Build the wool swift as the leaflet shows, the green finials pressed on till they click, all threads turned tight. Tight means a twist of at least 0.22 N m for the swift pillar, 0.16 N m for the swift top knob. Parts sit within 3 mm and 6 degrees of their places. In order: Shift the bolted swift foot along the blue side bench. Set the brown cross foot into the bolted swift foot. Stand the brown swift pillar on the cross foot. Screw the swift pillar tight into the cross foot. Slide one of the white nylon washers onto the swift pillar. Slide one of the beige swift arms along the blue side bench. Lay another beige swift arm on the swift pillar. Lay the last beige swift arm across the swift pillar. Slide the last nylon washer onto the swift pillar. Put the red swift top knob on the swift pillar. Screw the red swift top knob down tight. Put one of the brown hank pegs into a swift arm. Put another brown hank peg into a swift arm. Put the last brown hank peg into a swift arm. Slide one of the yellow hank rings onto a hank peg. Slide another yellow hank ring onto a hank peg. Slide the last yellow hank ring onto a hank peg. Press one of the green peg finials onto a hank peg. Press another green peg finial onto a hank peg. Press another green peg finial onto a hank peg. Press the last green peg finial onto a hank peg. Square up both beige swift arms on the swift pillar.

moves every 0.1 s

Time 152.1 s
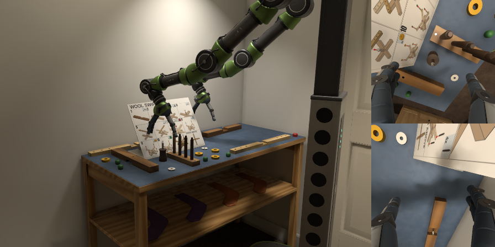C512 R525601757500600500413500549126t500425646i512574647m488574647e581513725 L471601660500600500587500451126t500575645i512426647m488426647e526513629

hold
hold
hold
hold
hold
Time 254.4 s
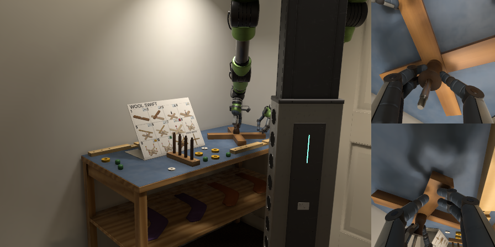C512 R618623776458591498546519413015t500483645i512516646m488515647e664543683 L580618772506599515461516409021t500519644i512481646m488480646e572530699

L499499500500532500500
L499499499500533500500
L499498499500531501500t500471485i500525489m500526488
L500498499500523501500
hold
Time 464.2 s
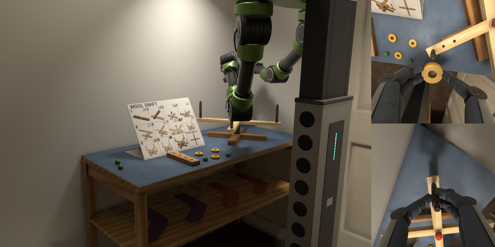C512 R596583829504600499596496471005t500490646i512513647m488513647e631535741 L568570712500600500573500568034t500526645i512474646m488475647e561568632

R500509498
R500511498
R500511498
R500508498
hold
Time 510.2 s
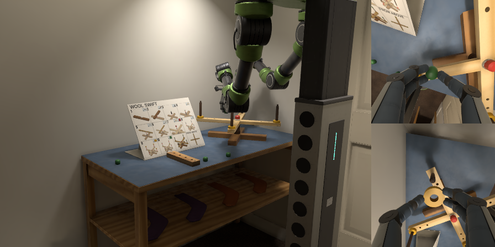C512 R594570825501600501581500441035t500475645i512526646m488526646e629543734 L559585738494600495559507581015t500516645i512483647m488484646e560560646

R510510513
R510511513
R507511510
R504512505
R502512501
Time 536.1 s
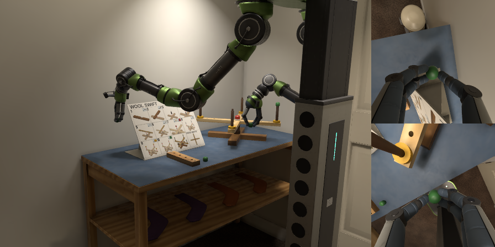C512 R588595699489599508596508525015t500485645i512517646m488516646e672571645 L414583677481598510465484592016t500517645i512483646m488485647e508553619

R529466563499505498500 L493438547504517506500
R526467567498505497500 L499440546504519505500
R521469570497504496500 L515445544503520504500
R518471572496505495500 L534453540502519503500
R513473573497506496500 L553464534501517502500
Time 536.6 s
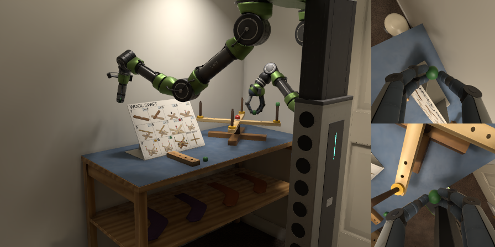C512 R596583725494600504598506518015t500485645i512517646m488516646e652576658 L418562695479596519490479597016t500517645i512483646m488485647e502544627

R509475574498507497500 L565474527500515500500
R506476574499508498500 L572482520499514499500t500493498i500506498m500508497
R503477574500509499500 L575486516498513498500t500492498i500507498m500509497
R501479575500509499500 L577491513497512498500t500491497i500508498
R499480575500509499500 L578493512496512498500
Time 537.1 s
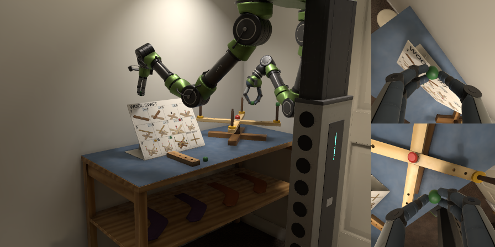C512 R598575754496600503600504507015t500485645i512517646m488516646e641573686 L446555702483596520508481598016t500517645i512483646m488485647e512551630

R498480575500509499500 L578496511496512497500
R498480575500509499500 L578496511495512497500
R497481575500509499500 L578497510495512497500
R496482574500509500500 L578498509496512498500
R496483574500509500500 L578499508496512498500
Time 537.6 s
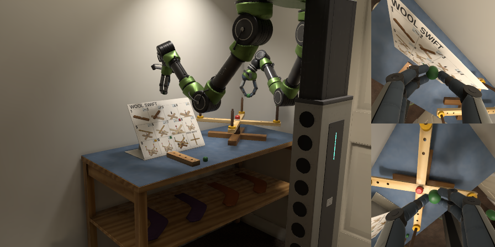C512 R597568783498600501600502495015t500485645i512517646m488516646e636563711 L476554706488598517523486596016t500517645i512483646m488485647e524557633

R496484574500509499500 L578499508496512498500
R496486575500509499500 L578500508496512497500
R496489575500510499500 L577500508496512497500
R496496574500511499500 L577501508496512498500
R496503570500511499500 L577501508496512498500
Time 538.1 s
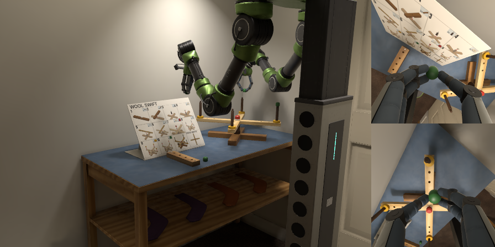C512 R596564813499600500598501482015t500485645i512517646m488516646e633546732 L506554710492599513538491592016t500517645i512483646m488485647e536562635

R496513556500510499500 L578502507496512498500
R497519541501509499500 L577503507496512498500
R498517523501506499500 L577505506495513498500
R499511510 L577506506495513498500
L576508506495513498500
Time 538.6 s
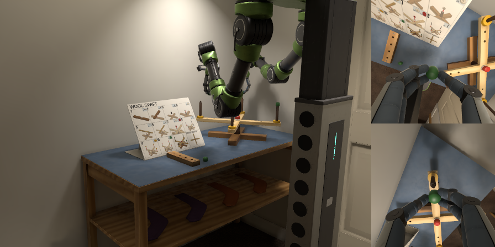C512 R596569827500600499596499473015t500485645i512517646m488516646e631535740 L533556712496600508552495586016t500517645i512483646m488485647e548564637

L576512506496514498500
L573519506495515497500
L568526505495515497500
L555530504495514498500
L541531502496512498500
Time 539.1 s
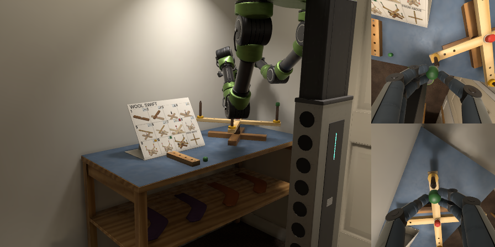C512 R596570827500600500596499473015t500485645i512517646m488516646e631535740 L563565715499600501568500573016t500517645i512483646m488485647e558565636

L525523500
hold
Rt500509497m500492497
hold
hold
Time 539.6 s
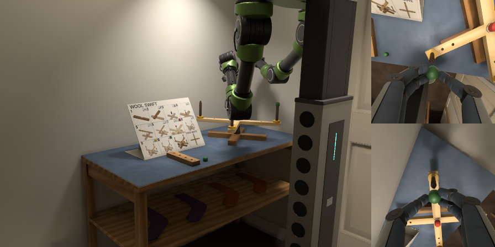C512 R596570827501600500596499473015t500484645i512517646m488516646e631535740 L567569715500600500572500570016t500517645i512483646m488485647e561567634

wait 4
R499497498 L499500498
R498497498 L499500497
hold
hold
hold
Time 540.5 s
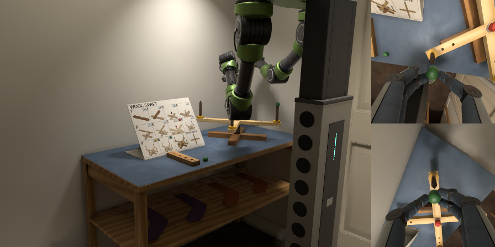C512 R595570827501600500596499473015t500484645i512517646m488516646e631535740 L567570715500600500572500570016t500517645i512483646m488485647e561567634

R500499498
R500500498
R501502499
R501504500501500500500
R501505500
R501505500
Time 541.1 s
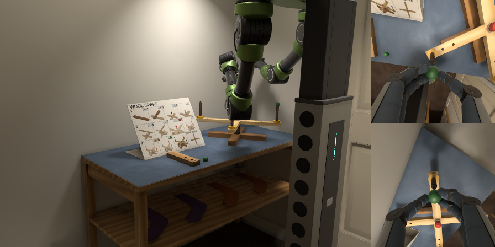C512 R595571827500600500596500473015t500484645i512517646m488516646e631536740 L567570715500600500572500570016t500517645i512483646m488485647e561567634

R500505500501500501500
R500504500
R500505500502500501500
R501504500
R501505500
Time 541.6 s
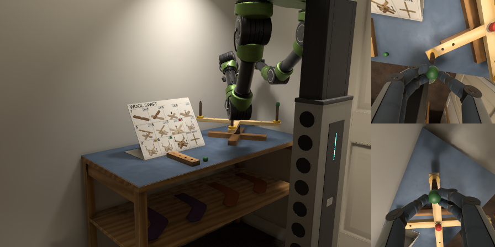C512 R595573828500600502596501473015t500484645i512517646m488516646e631537740 L567570715500600500572500570016t500517645i512483646m488485647e561567634

R501505500
R501506500
R500505499i500490496
R500505499
R500505498
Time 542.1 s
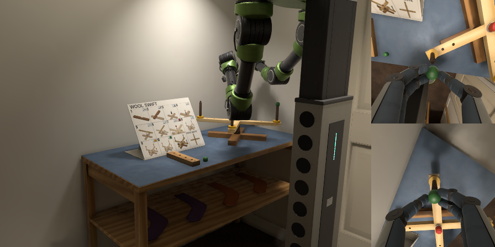C512 R596576829499600502596501473015t500484645i512517646m488516646e632537739 L567570715500600500572500570016t500517645i512483646m488485647e561567634

R500506498
R500506498
R501506498
R501506498
R501507498
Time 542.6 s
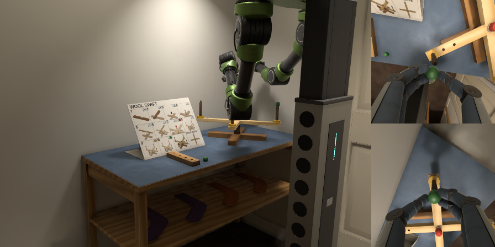C512 R596579828500600502596501473015t500484645i512517646m488516646e632537739 L567570714500600500572500570016t500517645i512483646m488485647e561567634

R501507497
R501508497
R500498498
hold
R500497499
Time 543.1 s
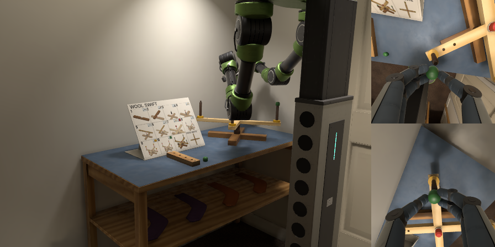C512 R596579828500600502596501473015t500484645i512516645m488516646e632538739 L567570714500600500572500570016t500517645i512483646m488485647e561567634

hold
Li500508497
hold
R501499497
R501496497
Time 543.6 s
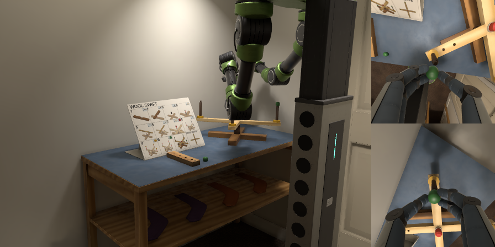C512 R596579828500600502596501473015t500484645i512516645m488516646e632538739 L567569714500600500572500570016t500517645i512483646m488486647e561567634

R501493498 Lt500494499i500505498m500506498
R501490498
R500488499
R500486498 Lt500493498
R500486497
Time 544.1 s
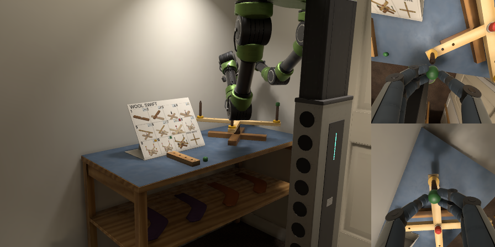C512 R596576828500600502596501473015t500484645i512517645m488516646e632537739 L567570715500600500572500570016t500518646i512483646m488486647e561567634

R500486493501500500500
R499487489
R499490489501500501500
hold
Ri500492497m500493498
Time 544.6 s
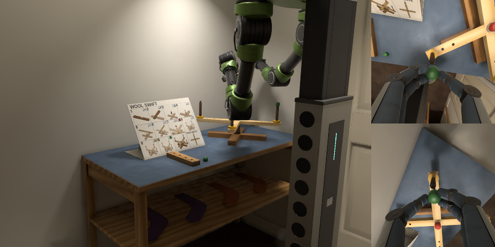C512 R596572826499600503596502473015t500484645i512517645m488516646e632539738 L567570714500600500572500570016t500518646i512483646m488486647e561567634

hold
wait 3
R500499499
R500501500
R500502501
R500503502
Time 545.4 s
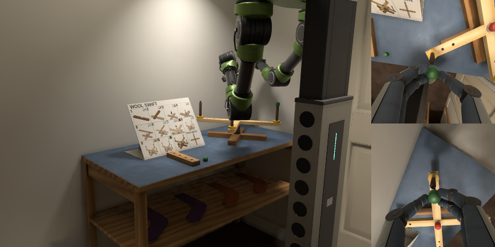C512 R596572826499600503596502473015t500484645i512517646m488516646e632539738 L567570714500600500572500570016t500518646i512483646m488486647e561567634

R500503503
R500503503
R500504503
R500503503
R500504502
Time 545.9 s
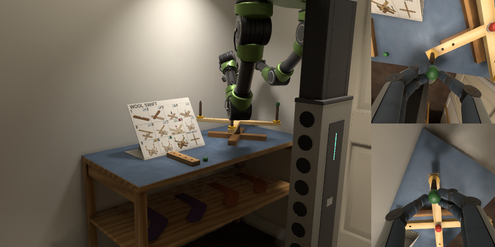C512 R596574828499600503596502473015t500484645i512517646m488516646e632538739 L567570715500600500572500570016t500518646i512483646m488486647e561567634

R500504501
R500505500
R500505499500500501500
R500505498
R500505498
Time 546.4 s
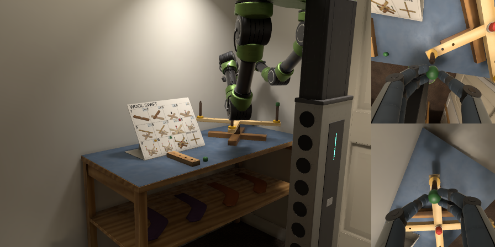C512 R596576829498600503596502473015t500484645i512517646m488516646e632538739 L567570715500600500572500570016t500518646i512483646m488486647e561567634

R500505498
R501506498
R501506498
R502506498
R502506498
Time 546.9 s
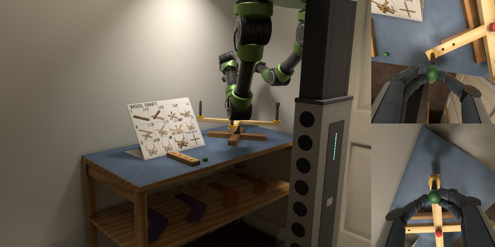C512 R596579828498600503596503473015t500484645i512517646m488516646e633539738 L567570714500600500572500570016t500518646i512483646m488486647e561567634

R502506497
R502507497
R501507497
R501507498
R500508498
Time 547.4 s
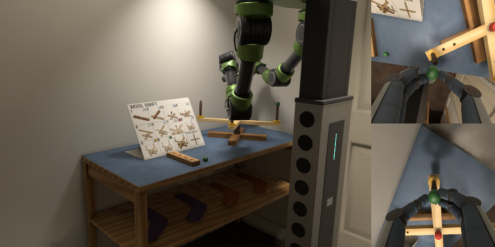C512 R597581828498600503596503473015t500484645i512517645m488516646e633539738 L567569714500600500572500570016t500518646i512483646m488486647e561567634

R500498498
hold
hold
hold
hold
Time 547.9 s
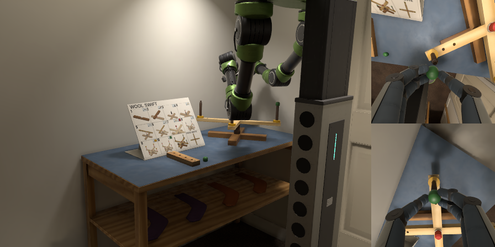C512 R597581828498600503596503473015t500484645i512517645m488515646e633539738 L567570715500600500572500570016t500518646i512483646m488486647e561567634

hold
R500503497t500514495i500490498m500491497
R500507498t500523488i500482493m500483493
R500510498t500531482i500475489m500476489 Lt500492497i500504499m500505498
R500513497i500474488m500476488
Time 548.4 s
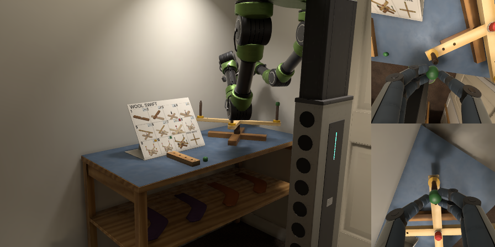C512 R597582828498600503596503473013t500487644i512517646m488515646e633539738 L567569714500600500572500570016t500517646i512483646m488485647e561567634

Ri500473488m500475488
hold
Rm500476489
hold
R500508498
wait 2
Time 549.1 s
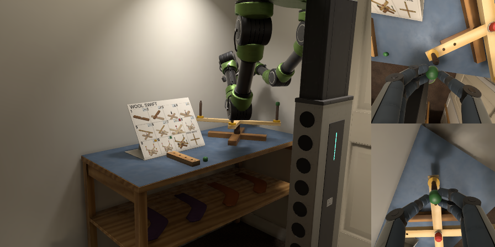C512 R597583828498600504596503473013t500487644i512517646m488515645e633539738 L567570714500600500572500570016t500517645i512483646m488485647e561567634

R500505497t500526486i500476490m500478490
R500502497t500521490i500480492m500482493
R500499497t500516493i500484494m500486495
R500496497t500514495i500486495m500488496
R500494498t500512496i500488496m500489496
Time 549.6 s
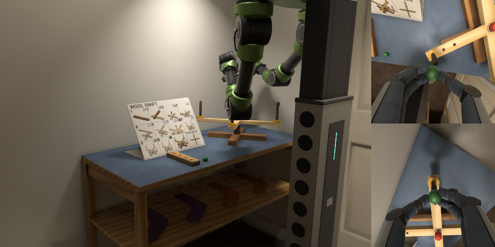C512 R597582828498600503596503473014t500485644i512517646m488515646e633539738 L567570715500600500572500570016t500517645i512483646m488485647e561567634

R500492498t500511497i500489497m500491497
R500490498t500510496i500490497m500492497
R500489498t500510497
R500491498t500509497m500493498
hold
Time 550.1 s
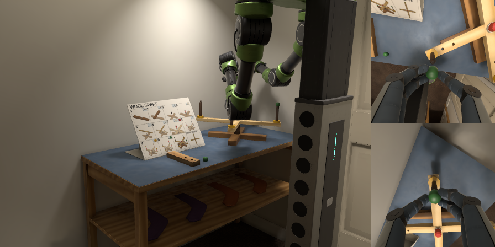C512 R597579828498600503596503473015t500485645i512517646m488515646e633539738 L567569715500600500572500570016t500517645i512483646m488485647e561567634

Ri500491497
Rt500509497
Rm500494498
hold
Rt500506498i500493498m500495498
R500498498500499500500t500502499i500498499m500498499
Rt500499500i500501500m500501500
Rt500498500i500502500m500502500
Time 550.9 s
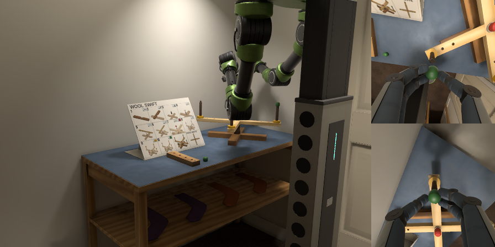C512 R597579828498600503596503474018t500483645i512519646m488516646e633539738 L567570714500600500572500570016t500517645i512483646m488485647e561567634

R500498498500501500500t500497500i500503500m500504500
R500490498t500496500i500504500m500505500
R500481498t500487500i500513500m500513500
R500474498t500484500i500514500m500515500
R500474498i500510500
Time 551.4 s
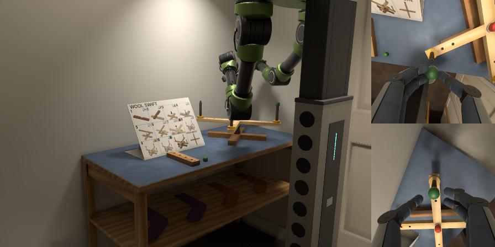C512 R597574828498600503596503473045t500469646i512531646m488530646e633538739 L567570715500600500572500570016t500517645i512483646m488485647e561567634

R500480498 Li500506498m500506498
hold
hold
hold
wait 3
L499500499
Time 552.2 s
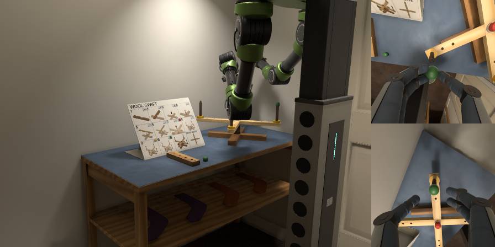C512 R597570828498600503596503473052t500465646i512533646m488534646e633537739 L567570715500600500572500570016t500517645i512483646m488485647e561567634

L498502499
L497503500499500499500
L497504500
L497504501499500499500
L496505501499500499500
